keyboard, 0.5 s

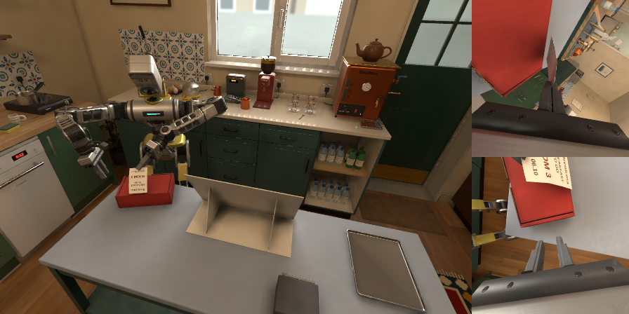R -561 624 808, 26 97 4, 14 1 -99, 24. L -416 611 840, -48 46 -75, 7 -83 -55, 0. Base. Camera 800, 1 54 84, 100 -3 0

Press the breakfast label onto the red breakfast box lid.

R> d59 f10 s10 k1 j5 x12 L> a2 f13 w15 x1
